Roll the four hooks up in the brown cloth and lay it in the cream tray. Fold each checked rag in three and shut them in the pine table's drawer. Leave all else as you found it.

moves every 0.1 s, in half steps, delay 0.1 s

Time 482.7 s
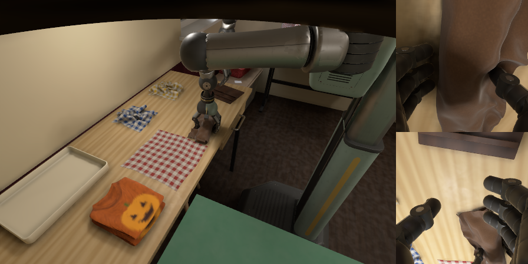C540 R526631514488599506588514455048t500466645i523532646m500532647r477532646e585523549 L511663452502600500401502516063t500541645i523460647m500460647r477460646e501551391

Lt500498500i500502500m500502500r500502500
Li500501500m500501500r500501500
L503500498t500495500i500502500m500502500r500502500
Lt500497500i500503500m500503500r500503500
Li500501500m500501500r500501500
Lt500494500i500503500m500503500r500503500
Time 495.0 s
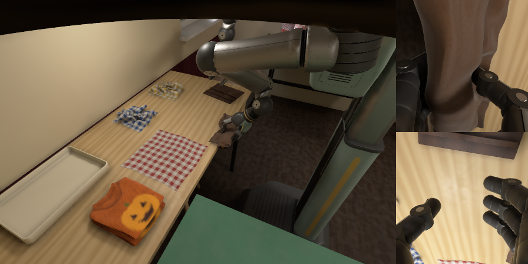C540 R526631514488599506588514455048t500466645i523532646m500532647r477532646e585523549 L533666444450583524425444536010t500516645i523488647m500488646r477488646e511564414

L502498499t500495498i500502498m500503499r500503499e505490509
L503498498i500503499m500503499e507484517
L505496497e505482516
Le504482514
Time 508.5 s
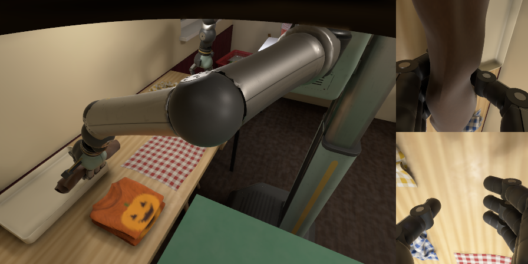C540 R503631510488599506588514455048t500466645i523532646m500532647r477532646e562523546 L408635366448582525426443535006t500513644i523490646m500489646r477491646e501541311

B508505500
B507505500
B507504500
B506504500
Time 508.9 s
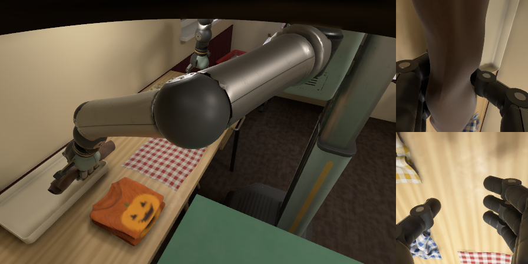C540 R499631510488599506588514455048t500466645i523532646m500532647r477532646e558523545 L404635366448582525426443535006t500513644i523490646m500489646r477491646e497541310

B505503500
B503503500
B502502500
hold
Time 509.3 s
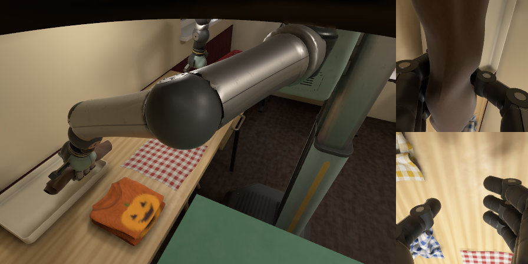C540 R496631509488599506588514455048t500466645i523532646m500532647r477532646e556523545 L401635365448582525426443535006t500513644i523490646m500489646r477491646e495541310

hold
B502501500
B504502500
B505503500
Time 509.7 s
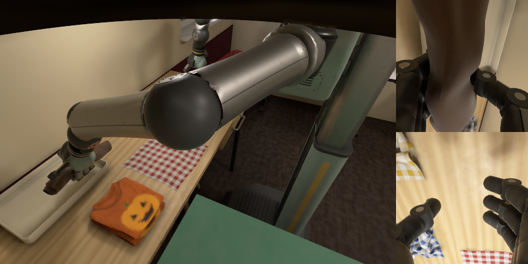C540 R496631509488599506588514455048t500466645i523532646m500532647r477532646e555523545 L401635365448582525426443535006t500513644i523490646m500489646r477491646e494541309

B505504500
B507505500
B508505500
B508505500
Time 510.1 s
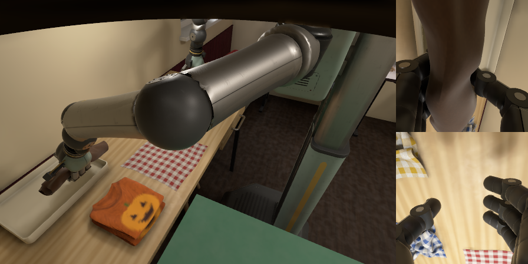C540 R493631509488599506588514455048t500466645i523532646m500532647r477532646e552523544 L397635365448582525426443535006t500513644i523490646m500489646r477491646e491541309

B508506500
B508506500
B508505499
B507504500
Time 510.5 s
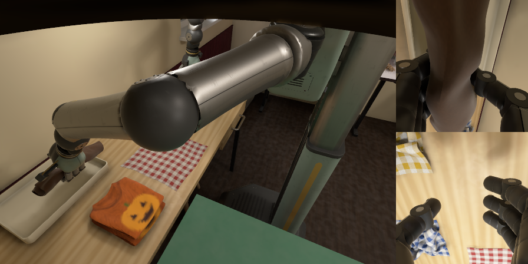C540 R488631508488599506588514455048t500466645i523532646m500532647r477532646e548523543 L393635364448582525426443535006t500513644i523490646m500489646r477491646e487541308

B506504500
B505504500
B504503500
hold
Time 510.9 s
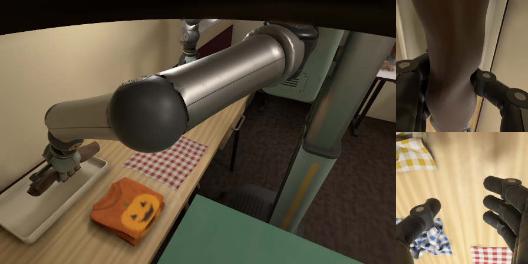C540 R485631508488599506588514455048t500466645i523532646m500532647r477532646e545523543 L390635364448582525426443535006t500513644i523490646m500489646r477491646e483541308

hold
hold
hold
hold
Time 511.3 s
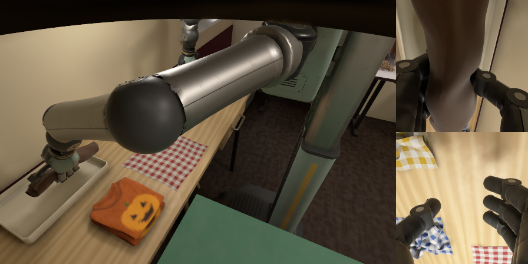C540 R485631508488599506588514455048t500466645i523532646m500532647r477532646e544523543 L389635364448582525426443535006t500513644i523490646m500489646r477491646e483541308

hold
E505500
E525496
E554490
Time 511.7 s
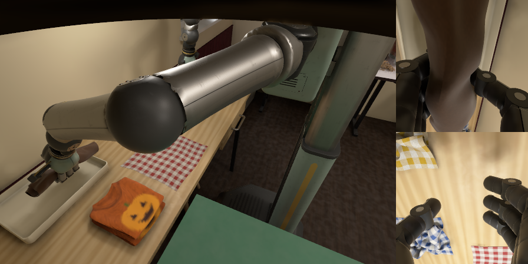C540 R485631508488599506588514455048t500466645i523532646m500532647r477532646e544523543 L389635363448582525426443535006t500513644i523490646m500489646r477491646e483541308

E582485
E593483
E581485
E551490
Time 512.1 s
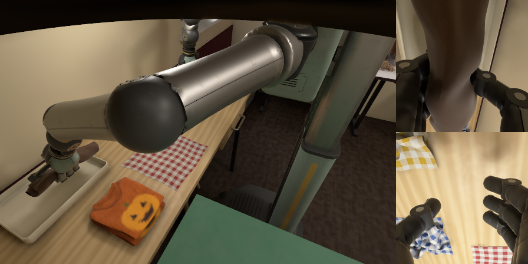C540 R485631508488599506588514455048t500466645i523532646m500532647r477532646e544523543 L389635364448582525426443535006t500513644i523490646m500489646r477491646e483541308

hold
hold
hold
hold
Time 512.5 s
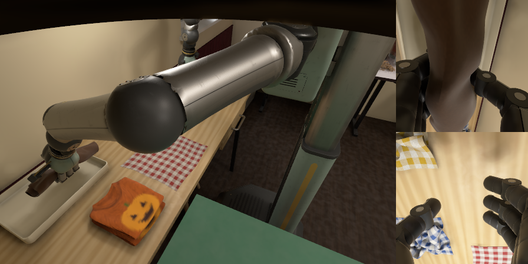C540 R485631508488599506588514455048t500466645i523532646m500532647r477532646e544523543 L389635364448582525426443535006t500513644i523490646m500489646r477491646e483541308

hold
hold
L500502498498500496500
L494508494495500490500
L490514493493500488500
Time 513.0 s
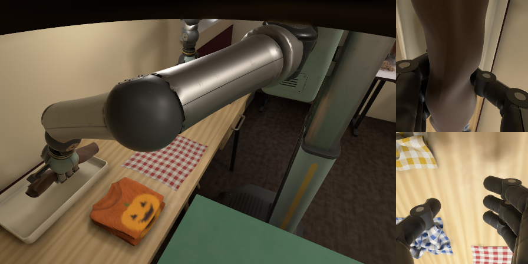C540 R485631508488599506588514455048t500466645i523532646m500532647r477532646e544523543 L389636363450583524425445536006t500513644i523490646m500489646r477491646e482541308

L490516493493500488500
L489516491493500488500
L489518489493500488500
L489520489495500488500
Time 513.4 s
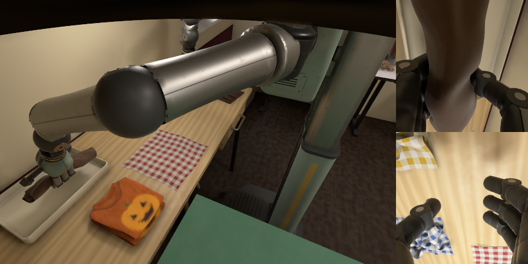C540 R485631508488599506588514455048t500466645i523532646m500532647r477532646e544523543 L386641360459589519420455539006t500513644i523490646m500489646r477491646e475541316

L489520491495500488500
L489520491493500488500
L490520493493500488500
L490516495493500488500
